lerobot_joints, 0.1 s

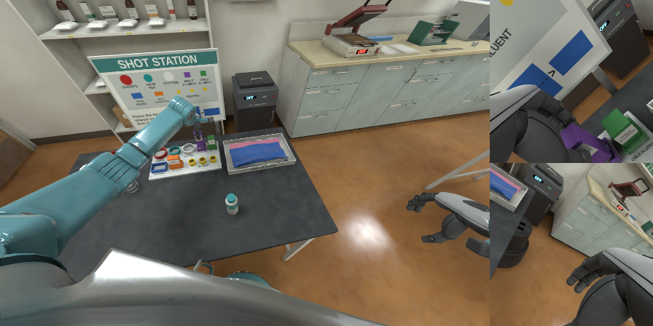R joints 12 111 -35 139 39 -37 75, 357 -377 203, 0 0 -100, 100 -1 0, 62, tips 15 8 124, 21 86 125, 4 85 125. L joints 51 29 -35 67 19 -70 43, 637 351 107, -1 1 -100, -91 -42 1, 24, tips 15 -27 124, 21 -65 125, 4 -65 125. Torso joints 359. Base. Camera 125 17 609, 61 14 -78, 22 -98 0
{"right_j1.pos": 12.0, "right_j2.pos": 111.1, "right_j3.pos": -34.7, "right_j4.pos": 139.1, "right_j5.pos": 39.4, "right_j6.pos": -36.6, "right_j7.pos": 75.2, "right_grip.pos": 65, "right_thumb_x.pos": 14.7, "right_thumb_y.pos": 8.2, "right_thumb_z.pos": 124.4, "right_index_x.pos": 21.4, "right_index_y.pos": 85.5, "right_index_z.pos": 125.1, "right_middle_x.pos": 3.9, "right_middle_y.pos": 85.3, "right_middle_z.pos": 125.5, "left_j1.pos": 51.4, "left_j2.pos": 29.3, "left_j3.pos": -35.1, "left_j4.pos": 66.6, "left_j5.pos": 19.5, "left_j6.pos": -69.9, "left_j7.pos": 43.0, "left_grip.pos": 25, "left_thumb_x.pos": 15.4, "left_thumb_y.pos": -26.6, "left_thumb_z.pos": 124.5, "left_index_x.pos": 21.3, "left_index_y.pos": -64.9, "left_index_z.pos": 125.0, "left_middle_x.pos": 3.9, "left_middle_y.pos": -65.4, "left_middle_z.pos": 125.0, "t1.pos": 358.9, "forward.pos": 0.0, "left.pos": 0.0, "turn_left.pos": 0.0}

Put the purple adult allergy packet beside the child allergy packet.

{"right_j1.pos": 12.0, "right_j2.pos": 111.1, "right_j3.pos": -34.7, "right_j4.pos": 139.1, "right_j5.pos": 39.4, "right_j6.pos": -36.6, "right_j7.pos": 75.2, "right_grip.pos": 65, "right_thumb_x.pos": 14.8, "right_thumb_y.pos": 8.4, "right_thumb_z.pos": 124.4, "right_index_x.pos": 21.3, "right_index_y.pos": 85.3, "right_index_z.pos": 125.1, "right_middle_x.pos": 4.1, "right_middle_y.pos": 84.9, "right_middle_z.pos": 125.5, "left_j1.pos": 51.7, "left_j2.pos": 29.2, "left_j3.pos": -35.3, "left_j4.pos": 66.1, "left_j5.pos": 19.6, "left_j6.pos": -69.9, "left_j7.pos": 42.6, "left_grip.pos": 9, "left_thumb_x.pos": 16.2, "left_thumb_y.pos": -36.1, "left_thumb_z.pos": 122.5, "left_index_x.pos": 21.0, "left_index_y.pos": -59.3, "left_index_z.pos": 123.4, "left_middle_x.pos": 4.1, "left_middle_y.pos": -62.2, "left_middle_z.pos": 124.0, "t1.pos": 358.9, "forward.pos": -0.1, "left.pos": 0.0, "turn_left.pos": 0.0}
